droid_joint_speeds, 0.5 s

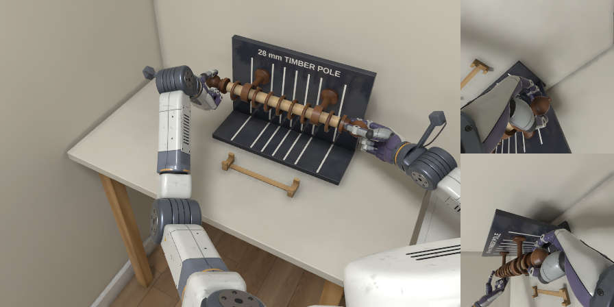R joints 70 15 -70 80 48 -30 136, 682 151 181, 13 99 0, 86 -11 -50, 31, tips 15 24 124, 24 70 125, 6 70 125, -9 40 61, -21 39 56. L joints 54 40 2 64 46 -81 155, 731 545 179, 99 -13 -9, 9 -1 100, 43, tips 15 -18 124, 24 -76 126, 6 -75 125, -10 -40 59, -21 -40 54. Torso joints 636. Base. Camera -138 130 866, 65 28 -71, 38 -93 -2

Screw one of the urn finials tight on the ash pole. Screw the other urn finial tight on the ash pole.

[-0.30, -0.07, 0.21, -0.02, -0.87, 0.34, -0.14, 0.67, 0.000, 0.000, 0.000, 0.000, 0.000, 0.000, 0.000, 0.000, 0.000, 0.002, 0.001, 0.003, -0.001, 0.000, 0.004, 0.78, -0.18, -0.41, -0.93, -0.47, -0.43, -0.19, 0.56, 0.000, 0.000, 0.000, 0.000, 0.003, 0.000, 0.000, 0.000, 0.000, 0.000, 0.000, 0.010, -0.002, -0.001, 0.004, 0.005, 0.000, 0.000, 0.000]
